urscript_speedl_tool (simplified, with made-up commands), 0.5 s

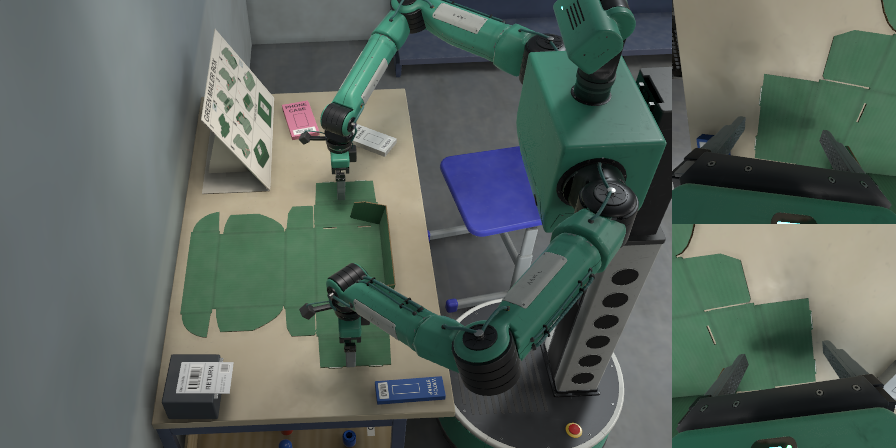R -27 1389 1438, 0 100 -4, -5 4 100, 110. L -8 1392 925, -1 100 3, -3 -3 100, 110. Base. Camera 1441, -2 74 68, 100 3 0

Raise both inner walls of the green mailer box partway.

right: speedl(in_tool([-0.029, 0.000, 0.078, 0.00, 0.00, 0.02]), a=5)
right: rq_move(0)
left: speedl(in_tool([-0.021, 0.015, 0.080, 0.00, 0.00, 0.00]), a=5)
left: rq_move(0)
set_base([0.000, 0.000, 0.000])
